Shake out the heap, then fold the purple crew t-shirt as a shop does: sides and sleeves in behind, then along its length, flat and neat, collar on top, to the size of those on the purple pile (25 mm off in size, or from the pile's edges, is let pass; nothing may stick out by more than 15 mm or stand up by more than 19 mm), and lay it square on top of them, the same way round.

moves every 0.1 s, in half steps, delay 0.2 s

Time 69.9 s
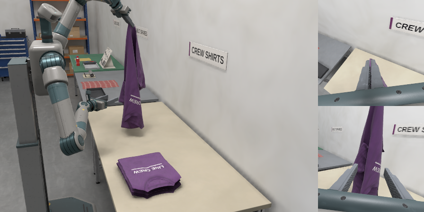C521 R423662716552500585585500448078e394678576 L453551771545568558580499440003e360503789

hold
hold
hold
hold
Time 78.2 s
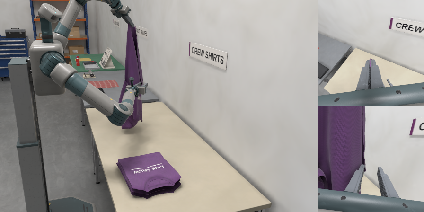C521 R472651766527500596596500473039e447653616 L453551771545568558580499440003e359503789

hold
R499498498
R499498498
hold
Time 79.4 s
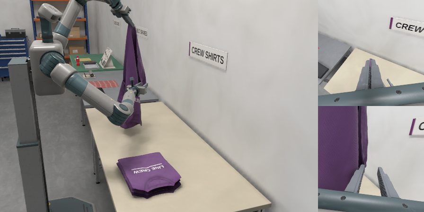C521 R473651766527501596596500473039e447653616 L453551771545568558580499440003e359503789

hold
hold
hold
hold
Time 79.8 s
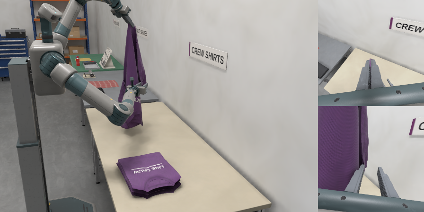C521 R473651766527501596596500473039e447653616 L453551771545568558580499440003e359503789

hold
hold
hold
hold
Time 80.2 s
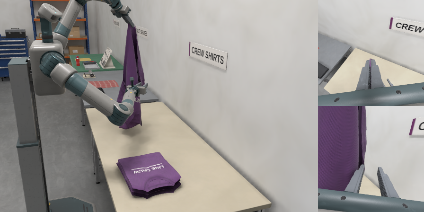C521 R473651766527501596596500473039e447653616 L453551771545568558580499440003e359503789

hold
hold
hold
hold
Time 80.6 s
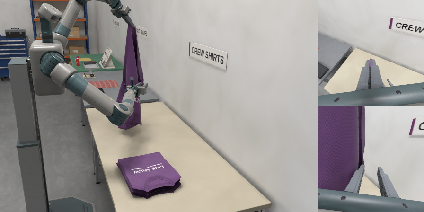C521 R473651766527501596596500473039e447653616 L453551771545568558580499440003e359503789

hold
hold
hold
hold
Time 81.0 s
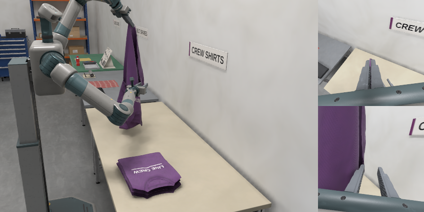C521 R473651766527501596596500473039e447653616 L453551771545568558580499440003e359503789

hold
hold
hold
hold
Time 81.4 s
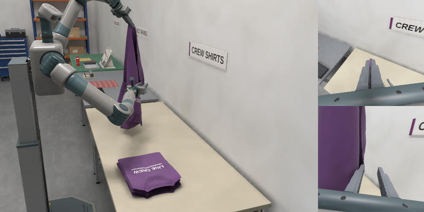C521 R473651766527501596596500473039e447653616 L453551771545568558580499440003e359503789

hold
hold
hold
hold
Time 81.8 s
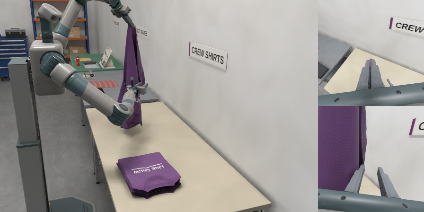C521 R473651766527501596596500473039e447653616 L453551771545568558580499440003e359503789

hold
hold
hold
hold
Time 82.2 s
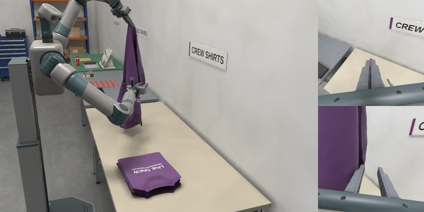C521 R473651766527501596596500473039e447653616 L453551771545568558580499440003e359503789

hold
hold
hold
hold
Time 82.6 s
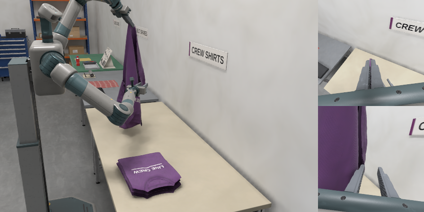C521 R473651766527501596596500473039e447653616 L453551771545568558580499440003e359503789

hold
hold
hold
hold
R496498493
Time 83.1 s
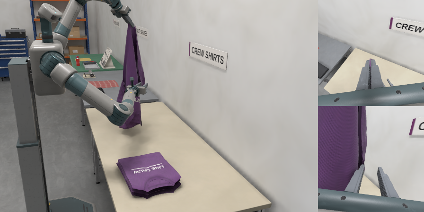C521 R473651766527501596596500473039e447653616 L453551771545568558580499440003e359503789

R494498490
R492498486502494499500
R490498487502488499500
R492498493500480500500
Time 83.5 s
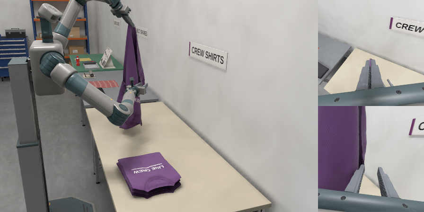C521 R472651765527501596596500473039e447653615 L453551771545568558580499440003e359503789

R492498502499476498500
R495498507499472498500
R494498510500470500500
R493496508500468500500
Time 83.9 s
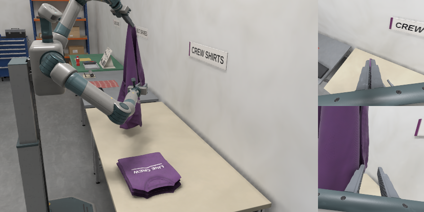C521 R471651764517500599599500483039e448650613 L453551771545568558580499440003e359503789

R491498509500468500500
R491496509500468500500
R493498508500470500500
R494498506498474501500
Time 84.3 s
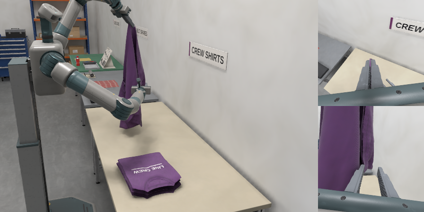C521 R471651766500500600600500500039e452645615 L453551771545568558580499440003e359503789

R494498506497480499500
hold
hold
hold
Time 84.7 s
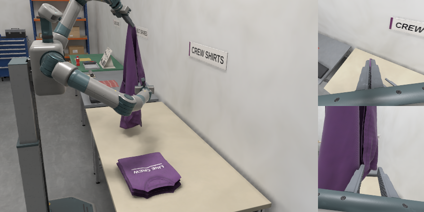C521 R470651767486500599599500514039e455640619 L453551771545568558580499440003e359503789

hold
hold
hold
hold
R497504499
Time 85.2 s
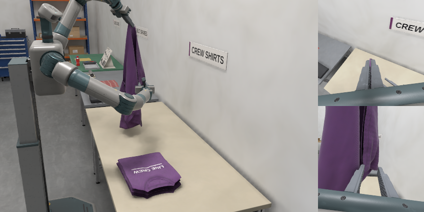C521 R470651767484501599599500516039e455639620 L453551771545568558580499440003e359503789

R495510498e497506506
R492518498e494512506
R490524499e492518507
R490530499e490522508
